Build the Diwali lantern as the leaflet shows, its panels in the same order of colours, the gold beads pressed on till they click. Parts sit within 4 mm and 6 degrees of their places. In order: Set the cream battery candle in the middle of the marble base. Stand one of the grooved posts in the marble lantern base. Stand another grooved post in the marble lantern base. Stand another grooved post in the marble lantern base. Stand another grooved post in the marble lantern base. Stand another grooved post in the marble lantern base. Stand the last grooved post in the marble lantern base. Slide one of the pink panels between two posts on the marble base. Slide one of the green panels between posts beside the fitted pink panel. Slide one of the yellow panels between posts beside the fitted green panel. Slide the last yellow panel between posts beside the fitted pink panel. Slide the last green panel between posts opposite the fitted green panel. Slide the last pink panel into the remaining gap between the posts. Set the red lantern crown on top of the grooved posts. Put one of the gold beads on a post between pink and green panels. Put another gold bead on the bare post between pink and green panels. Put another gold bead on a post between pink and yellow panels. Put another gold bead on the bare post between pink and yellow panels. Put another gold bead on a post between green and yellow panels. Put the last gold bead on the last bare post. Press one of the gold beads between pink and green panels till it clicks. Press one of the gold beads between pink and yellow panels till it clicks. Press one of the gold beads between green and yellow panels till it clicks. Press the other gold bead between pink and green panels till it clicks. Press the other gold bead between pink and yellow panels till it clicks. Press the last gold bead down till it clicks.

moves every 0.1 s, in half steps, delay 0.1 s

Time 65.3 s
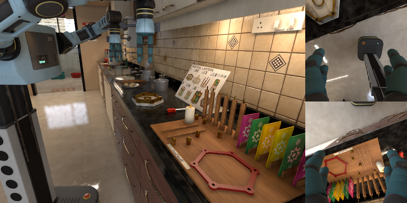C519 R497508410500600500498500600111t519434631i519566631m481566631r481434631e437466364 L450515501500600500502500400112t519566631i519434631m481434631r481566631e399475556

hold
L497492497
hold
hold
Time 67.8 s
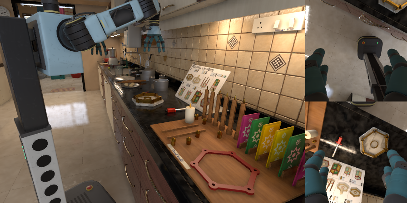C519 R504504520500600500428500569111t519434631i519566631m481566631r481434631e494461444 L406511551500600500572500431112t519566631i519434631m481434631r481566631e331470554

B519496573
B518496569
B516496564
B515496557
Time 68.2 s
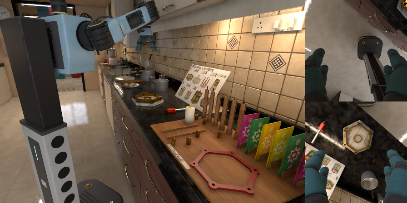C519 R490504548500600500414500552111t519434631i519566631m481566631r481434631e497461473 L389511558500600500585500448112t519566631i519434631m481434631r481566631e314470544

B513497550
B511497543
B509497535
B507498526
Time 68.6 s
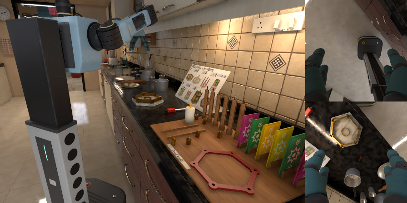C519 R477504566500600500408500538111t519434631i519566631m481566631r481434631e496461492 L375511560500600500592500462112t519566631i519434631m481434631r481566631e304470535

B505499518
B502500509
hold
hold
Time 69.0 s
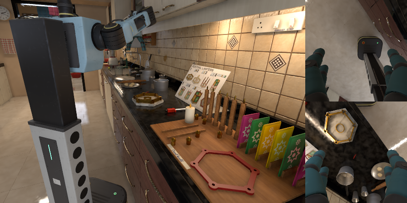C519 R471504573500600500406500533111t519434631i519566631m481566631r481434631e495461500 L370511560500600500594500467112t519566631i519434631m481434631r481566631e300470531

hold
hold
hold
hold
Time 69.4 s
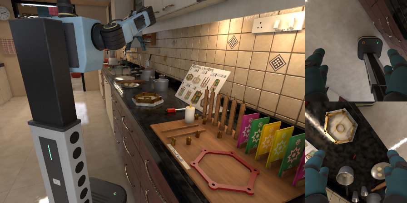C519 R472503572500600500406500533111t519434631i519566631m481566631r481434631e494461500 L370511560500600500594500467112t519566631i519434631m481434631r481566631e300470531

hold
hold
R519512471500494500500t500507500i500493500m500493500r500507500
R539526446500488500500t500512500i500488500m500488500r500512500
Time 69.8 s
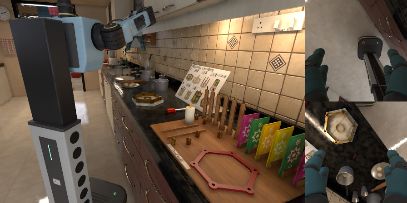C519 R471504572500600500406500533111t519434631i519565631m481565631r481435631e494461500 L370511560500600500594500467112t519566631i519434631m481434631r481566631e300470531

R565544412500480500500t500511500i500489500m500489500r500511500
R581554388500474500500t500511499i500489499m500489499r500511499
R592562373500470500500t500511500i500489500m500489500r500511500
R595566365499468501500t500511500i500489500m500489500r500511500
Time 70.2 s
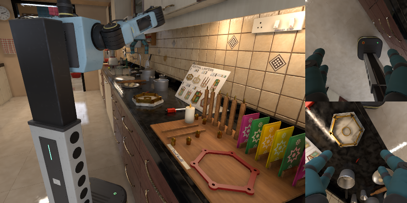C519 R479509562501600500403500525089t519448631i519553631m481553631r481447631e506462491 L370511560501600500594499467112t519566631i519434631m481434631r481566631e300470531

R596568363499468501500t500510500i500488500m500488500r500512500
R593568363499468501500t500512499i500482499m500482499r500518499
R593568363497468500500t500503500i500497500m500497500r500503500
R593568363497468500500t500513498i500481497m500481497r500519497
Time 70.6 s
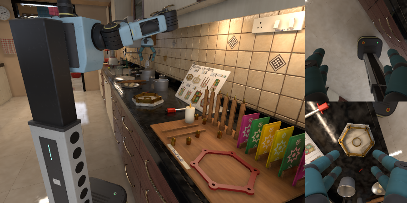C519 R496520540500600501400500506056t519464631i519536631m481536631r481464631e522469470 L370511560500600500594499467112t519566631i519434631m481434631r481566631e300470531

R595568365497468500500t500498500i500503500m500503500r500497500
R595568365497468500500
R595568365499468499500
R595568365499468499500
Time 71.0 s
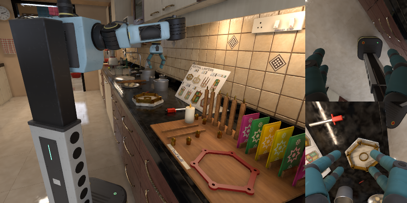C519 R510531520500600501401500489055t519463631i519535631m481535631r481465631e528480448 L371511560500600500594500467112t519566631i519434631m481434631r481566631e300470531

R595568365499468499500
R595568365499468499500e457572366
R595568362497468497500
R593568363499468499500
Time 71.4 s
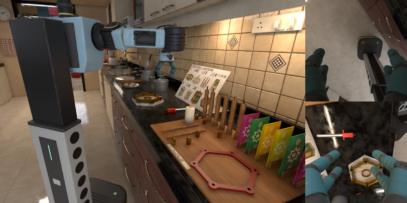C519 R525541499500600501404500473059t519462631i519538631m481538631r481462631e525491425 L371511560500600500594500467112t519566631i519434631m481434631r481566631e301470531

R593568363499468499500
R595568365499468499500e435540412
R596568363497468497500e439532428
R595568365497468497500e445522440
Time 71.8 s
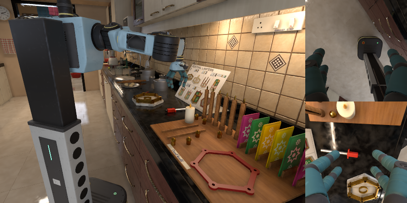C519 R538550482499600502409500459059t519462631i519538631m481538631r481462631e515499408 L371511560500600500594500467112t519566631i519434631m481434631r481566631e301470531

R586562376497470497500e454512452
R571552392497476497500e467508468
R548534426499484499500
hold
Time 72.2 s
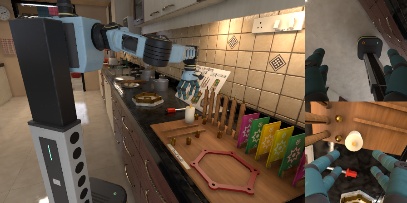C519 R552561461499600501417500444059t519462631i519538631m481538631r481462631e508502400 L371511560500600500594500467112t519566631i519434631m481434631r481566631e301470531

R512508480499496499500
R503502492
hold
hold
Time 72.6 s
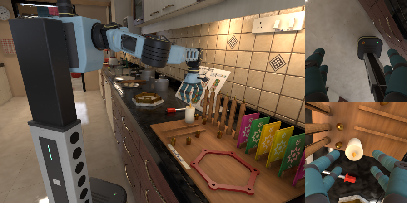C519 R555563458500600500419500442059t519462631i519538631m481538631r481462631e506503398 L371511560500600500594500467112t519566631i519434631m481434631r481566631e301469531

hold
hold
R497498497
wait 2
R500522503500498500500
R503548506
R503566506e512504513
R503570503e510504510
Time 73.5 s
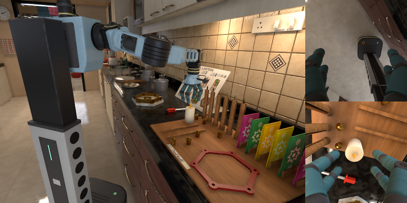C519 R555565458500600500419500441059t519462631i519538631m481538631r481462631e507502399 L371511560500600500594500467112t519566631i519434631m481434631r481566631e301469531

R501564501e508510511
R499554499
R499536499
hold
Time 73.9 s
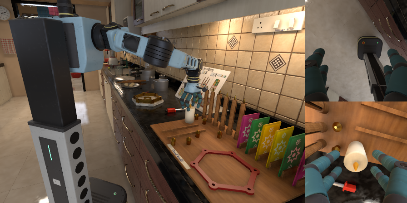C519 R555576459500600500419500441059t519462631i519538631m481538631r481462631e509503401 L371511560500600500594500467112t519566631i519434631m481434631r481566631e301470531

hold
Rt500506500i500494500m500494500r500506500
Rt500512500i500488500m500488500r500512500
Rt500512500i500488500m500488500r500512500
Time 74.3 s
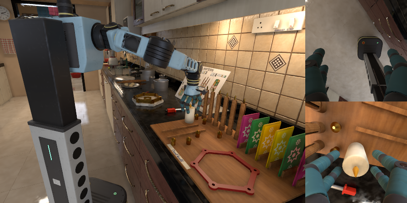C519 R555578459500600500419500441057t519463631i519537631m481537631r481463631e509504401 L371511560500600500594500467112t519566631i519434631m481434631r481566631e301470531

Rt500512500i500488500m500488500r500512500
Rt500503500i500494499m500494499r500506499
Rt500507498i500487496m500486496r500514496
Rt500512495i500479492m500477492r500522492
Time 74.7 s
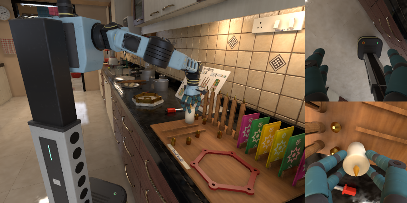C519 R555578459500600500419500441032t519476631i519525631m481526631r481474631e509504401 L371511560500600500594500467112t519566631i519434631m481434631r481566631e301470531

hold
Rr500521492
hold
hold
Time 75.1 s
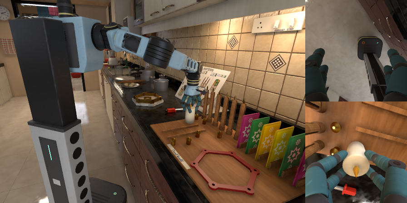C519 R555578459500600500419500441029t519477630i519523630m481524631r481476631e509504401 L371511560500600500594500467112t519566631i519434631m481434631r481566631e301470531

R497478500
R494458503
R481442521
R464438549e508492506
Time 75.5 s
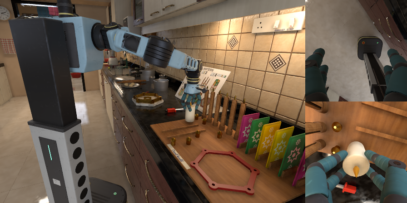C519 R555575459500600500419500441029t519477630i519523630m481524631r481476631e509503401 L371511560500600500594500467112t519566631i519434631m481434631r481566631e301470531

R440452585t500513496i500478492m500476490r500524491e525494526
R421468614t500515495i500475490m500473489r500527489e542490546
R408482633t500516494i500473488m500471487r500529487e555480566
R403490641500500500500e568460588
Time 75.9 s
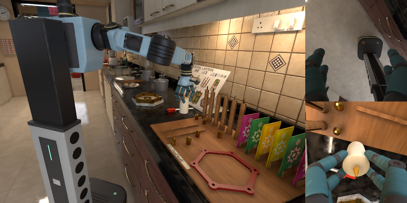C519 R547568472500600500419500441028t519478629i519522630m481524631r481476631e511502403 L371511560500600500594500467112t519566631i519434631m481434631r481566631e301470531

R401492642e573442607
R397494644
R394496647
R393496648
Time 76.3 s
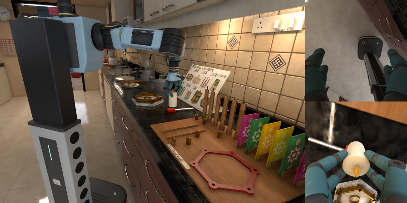C519 R535567491501600499419501441028t519478629i519522630m481524630r481476630e522495418 L371511560500600500594500467112t519566631i519434631m481434631r481566631e301470531

R394496647
R394494647
R395494645e500466675
R397494647e483468675
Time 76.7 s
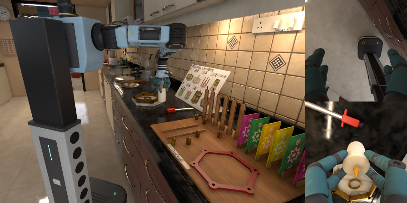C519 R517567517501600499419500441028t519478629i519522630m481524630r481476630e529488442 L371511560500600500594500467112t519566631i519434631m481434631r481566631e301470531

R397494647
R398494645
R406494633
R419494612
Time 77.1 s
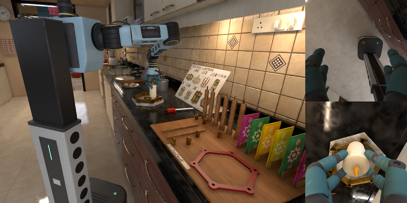C519 R502566539501600499419500441028t519478629i519522630m481524630r481476630e525484469 L371511560500600500594500467112t519566631i519434631m481434631r481566631e301470531

R445496575
hold
hold
R496498504
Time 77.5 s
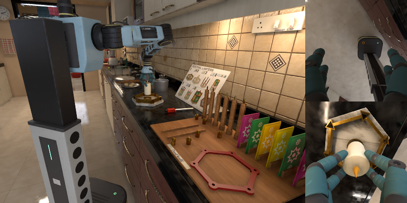C519 R493566551501600499419500441028t519478629i519522630m481524630r481476630e518484483 L370511560500600500594500467112t519566631i519434631m481434631r481566631e300470531

hold
hold
R501518501
R504536504500500503500
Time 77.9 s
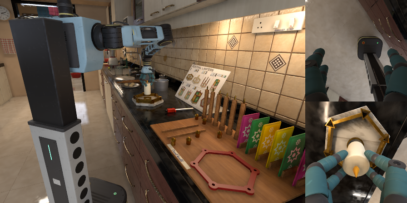C519 R493566552500600500419500441028t519478629i519522630m481524630r481476630e518484484 L370511560500600500594500467112t519566631i519434631m481434631r481566631e300470531

R506546503
R504544501
R501538499
R500532497
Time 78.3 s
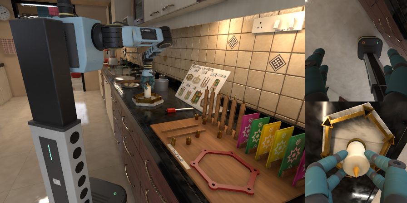C519 R494572553499600499419499441028t519478629i519522630m481524630r481476630e517487485 L370511560500600500594500467112t519566631i519434631m481434631r481566631e300470531

R500524497
hold
Rt499515495i501474489m501471487r501529487
hold
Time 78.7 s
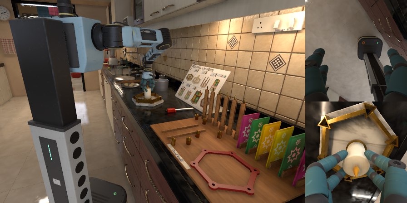C519 R494576552499600499419499441028t519478629i519522630m481523630r481476630e517489486 L370511560500600500594500467112t519566631i519434631m481434631r481566631e300470531

Ri501474489m501471487r501529487
Ri501474489m501471487r501529487
Rt499512496i501480492m501478491r501523491
Rt500504499i500493498m500492498r500508498
R499498499t500499500i500501500m500501500r500499500
Rt500497500i500503500m500503500r500497500
Rt500495500i500504500m500504500r500495500
Rt500489501i500511500m500510500r500490500
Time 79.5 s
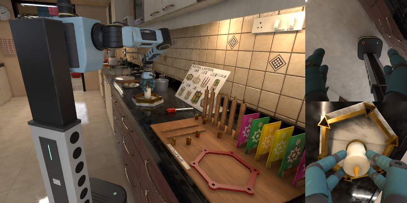C519 R494576552499600500419499441034t519475629i519525630m481527631r481474631e517489486 L370511560500600500594500467112t519566631i519434631m481434631r481566631e301470531

Rt500489501i500511500r500491500
Rt500493501i500507500
Ri500503501
hold
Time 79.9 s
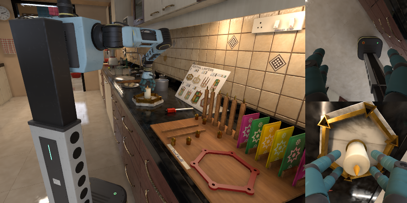C519 R494576552499600500419499441054t519464631i519535630m481535631r481465631e517489486 L370511560500600500594500467112t519566631i519434631m481434631r481566631e300470531

R500496497t499498500i500503500m500503500r500497500
R500476497i500502500
R500450497i500502500
R504414496e507458487
R512390489t500506500i500494500m500494500r500506500
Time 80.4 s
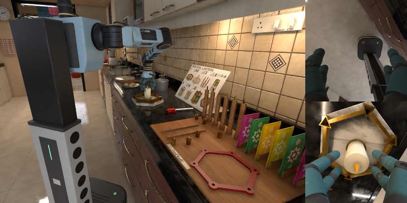C519 R494573552499600500419499441058t518463631i519537631m481538631r481462631e517488485 L370511560500600500594500467112t519566631i519434631m481434631r481566631e300470531

R540392461500508500500t500512500i500488500m500488500r500512500
R575410431500518500500m500488500r500512500
R605432404500528500500t500505499i500491499m500491499r500509499
R619448391499532501500t500503500i500496500m500497500r500503500
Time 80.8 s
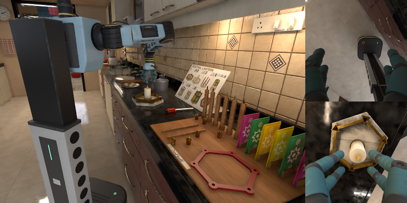C519 R498558549499600500417500444040t518472631i519529631m481529631r481471631e521481478 L370511560500600500594500467112t519566631i519434631m481434631r481566631e300470531

R627456384497534500500t500506499i500491498m500491498r500508498
R628460382497534500500t500514497i500480494m500480494r500520494
R628462382499534499500t500503500i500494499m500494499r500506499
R628462382499534499500t500495502i500507502m500507502r500494502
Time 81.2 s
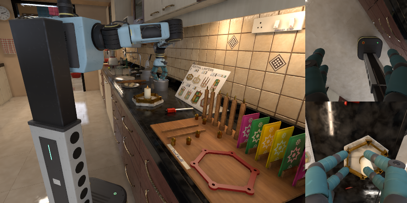C519 R515551534499600501410499456028t518477630i519522630m481522630r481478630e528482457 L371511560500600500594500467112t519566631i519434631m481434631r481566631e300470531

R628464382499534499500
R630466381497536500500
R631470379499536499500
R631476379499536499500
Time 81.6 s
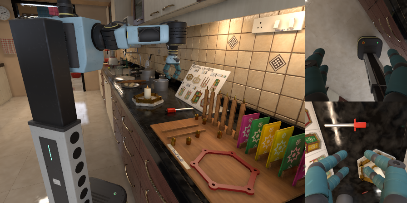C519 R534545517499600501404499473030t518476631i519523631m481523630r481478630e528486438 L371511560500600500594500467112t519566631i519434631m481434631r481566631e300470531

R631486379499534499500
R632494378497534497500
R631504377496534499500e485520462
R628512379497534497500e489518474
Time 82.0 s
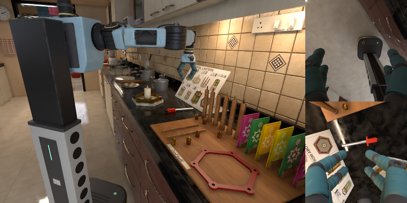C519 R557541497499600502400499493033t518475631i519525631m481525631r481476631e526490426 L371511560500600500594500467112t519566631i519434631m481434631r481566631e301470531

R617518390499532499500
R598520409499526499500
R565516435499518499500
hold
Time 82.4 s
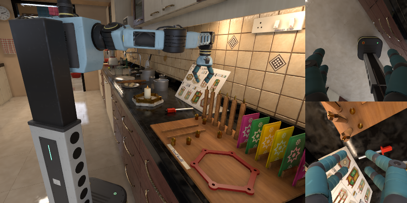C519 R576543480499600501401499510033t518475631i519525631m481525631r481476631e524492423 L371511560500600500594500467112t519566631i519434631m481434631r481566631e301470531

R513504482
hold
hold
hold
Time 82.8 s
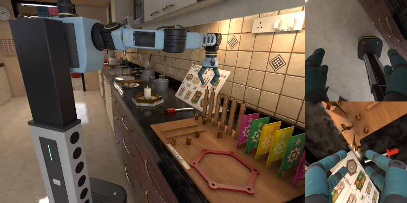C519 R580545476499600501401499514033t518475631i519525631m481525631r481476631e524492423 L371511560500600500594500467112t519566631i519434631m481434631r481566631e301470531

R497518497499498499500
R496536496497496497500
R496548496
R496550496
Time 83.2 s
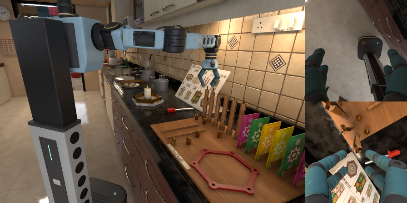C519 R580547476500600500401500514033t518475631i519525631m481525631r481476631e524492423 L371511560500600500594500467112t519566631i519434631m481434631r481566631e301470531

R496546499
R497538497
R497526497
hold
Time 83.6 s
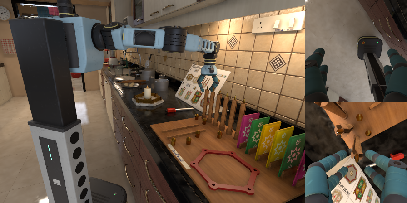C519 R580555475501600499401501513033t518475631i519525631m481525631r481476631e524493423 L371511560500600500594500467112t519566631i519434631m481434631r481566631e301470531

hold
Rt500507500i500494500m500495500r500505500
R497498500t500512500i500488500m500489500r500511500
Rt500506499i500492500m500491500r500508500
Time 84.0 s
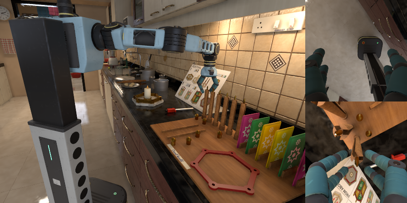C519 R580557475501600499401501513027t518479631i519522631m481523631r481478631e524493423 L371511560500600500594500467112t519566631i519434631m481434631r481566631e301470531

Rt500505498i500493498m500493498r500507498
Rt500509496i500486494m500488495r500512495
Rt500515494i500479490m500481491r500519491
Ri500479491
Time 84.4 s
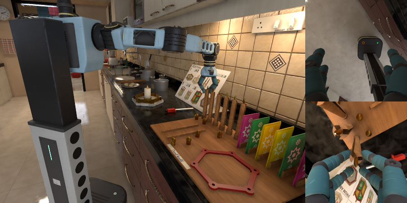C519 R580557475501600499401501513016t518484630i519517631m481510628r481490628e524493423 L371511560500600500594500467112t519566631i519434631m481434631r481566631e301470531

Rt500515494i500478490r500511495
Rm500491496r500509496
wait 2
R499478499
R497454500
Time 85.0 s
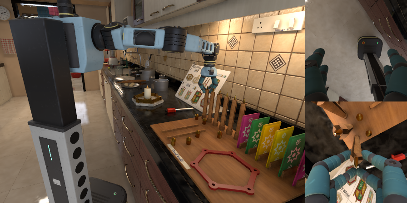C519 R580557475501600499401501513015t518485630i519516630m481506627r481494626e524493423 L371511560500600500594500467112t519566631i519434631m481434631r481566631e301470531

R497420500
R494392500
R491362505
R484346518500498500500
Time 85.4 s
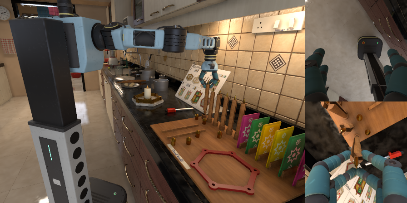C519 R580547476501600500401501513015t518485630i519516630m481506627r481494626e524492422 L371511560500600500594500467112t519566631i519434631m481434631r481566631e301470531

R466354552500490500500
R446378588499482501500
R426410622499474501500
R414436641497468500500
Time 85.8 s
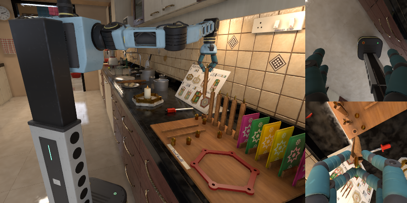C519 R577526482501600500400501509015t518485630i519516630m481506627r481494626e526489427 L371511560500600500594500467112t519566631i519434631m481434631r481566631e301470531

R407456651500466500500e511452586
R404466654500464500500
R401474651500464500500
R395482648500464500500
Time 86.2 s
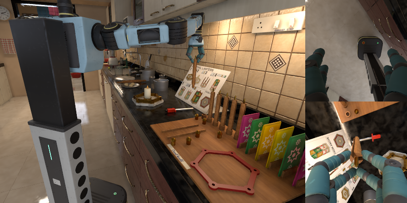C519 R564517504501600499400501492015t518485630i519516630m481506627r481494626e528482439 L371511560500600500594500467112t519566631i519434631m481434631r481566631e301470531

R387494645501464501500
R381506642501464501500
R374520635501464501500
R370532628501464501500e473482604
